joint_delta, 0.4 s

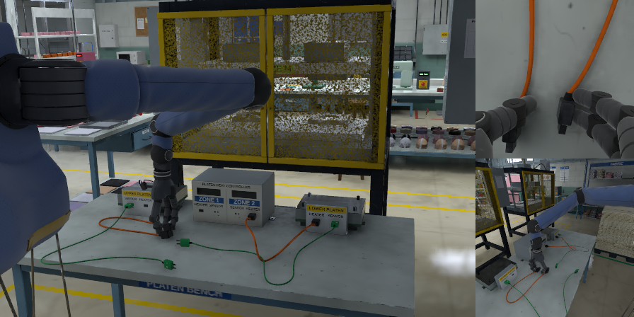R joints 86 32 -109 100 -68 -7 160, 730 -132 24, 0 3 -100, 100 -5 0, 46, tips 0 -35 176, 15 33 178, -15 33 179. Torso joints 825. Base. Camera -834 -930 700, 92 30 -24, 31 -95 -3

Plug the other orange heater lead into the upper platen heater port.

R534457483425454619483531t500484500i500515500m500514499 T503 B500500501
